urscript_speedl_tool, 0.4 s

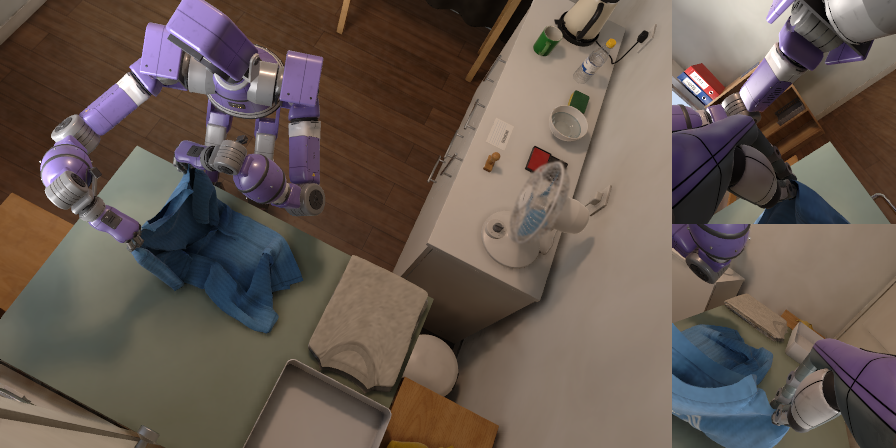R -298 1385 524, 15 99 -7, 89 -17 -43, 0, tips 14 39 125, 22 49 125, 6 50 127, -12 47 122. L -184 1384 758, -16 98 7, 90 17 -40, 0, tips 16 -40 125, 21 -51 126, 5 -51 126, -13 -47 122. Base. Camera 2426, 15 91 40, 99 -16 0

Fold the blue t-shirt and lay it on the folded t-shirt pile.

speedl(in_tool([0.000, 0.000, 0.000, 0.00, 0.00, 0.00]), a=5) # right
rq_move(255) # right
set_thumb([0.000, 0.000, 0.000]) # right
set_index([0.000, 0.000, 0.000]) # right
set_middle([0.000, 0.000, 0.000]) # right
set_ring([0.000, 0.000, 0.000]) # right
speedl(in_tool([0.000, 0.000, 0.000, 0.00, 0.00, 0.00]), a=5) # left
rq_move(254) # left
set_thumb([0.000, 0.000, 0.000]) # left
set_index([0.000, 0.000, 0.000]) # left
set_middle([0.000, 0.000, 0.000]) # left
set_ring([0.000, 0.000, 0.000]) # left
set_base([-0.006, -0.014, 0.000])
